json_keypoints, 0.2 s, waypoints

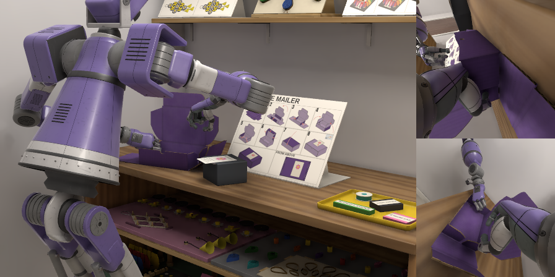R 509 -35 138, 17 15 -97, -1 99 15, 13, tips 17 28 107, 17 67 110, 6 43 75, -10 40 66. L 527 183 37, 90 3 -43, -3 100 0, 0, tips 18 -36 106, 19 -50 108, 7 -45 63, -11 -43 56. Base. Camera -1251 -1174 524, 83 52 -19, 53 -85 0
{"right": {"points": [488.3, -51.9, 254.8, 508.7, -50.6, 135.4, 508.3, -18.4, 140.1], "thumb": [17.4, 27.6, 107.2], "index": [17.4, 67.2, 109.9], "middle": [5.9, 43.2, 75.2], "ring": [-9.7, 40.3, 66.0]}, "left": {"points": [419.1, 179.9, 88.8, 526.8, 193.5, 36.6, 527.5, 173.5, 36.6], "thumb": [17.6, -36.1, 106.5], "index": [19.5, -49.8, 107.5], "middle": [6.8, -45.3, 62.5], "ring": [-10.7, -43.3, 56.0]}, "base": [0.0, 0.0, 0.000]}

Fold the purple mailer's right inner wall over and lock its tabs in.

{"right": {"points": [488.4, -51.7, 254.5, 509.1, -71.2, 132.1, 508.1, 2.4, 142.9], "thumb": [18.5, 1.7, 123.9], "index": [18.3, 93.9, 125.7], "middle": [4.9, 68.7, 116.5], "ring": [-9.7, 40.4, 65.6]}, "left": {"points": [417.6, 179.7, 84.5, 525.7, 193.3, 33.3, 526.4, 173.3, 33.3], "thumb": [19.6, -52.0, 97.5], "index": [23.3, -34.2, 93.7], "middle": [6.8, -45.4, 62.6], "ring": [-10.7, -43.4, 56.0]}, "base": [-0.1, 0.2, 0.000]}
